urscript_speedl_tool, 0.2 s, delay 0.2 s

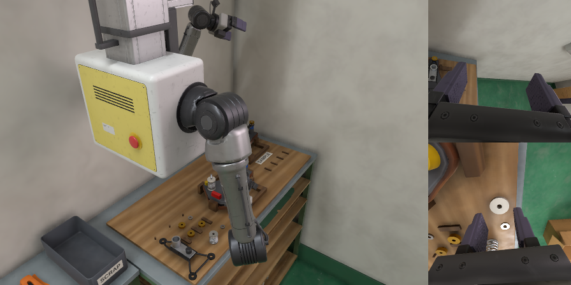R 83 901 952, 0 100 0, 85 0 -52, 43. L 85 281 1381, 84 39 39, 54 -49 -68, 94. Base. Camera 972, -1 51 86, 100 1 0

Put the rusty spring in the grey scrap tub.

speedl(in_tool([0.053, -0.049, -0.183, 0.00, 0.00, 0.00]), a=5) # right
rq_move(129) # right
speedl(in_tool([0.000, 0.000, 0.000, 0.00, 0.00, 0.00]), a=5) # left
rq_move(0) # left
set_base([0.000, 0.000, 0.00])
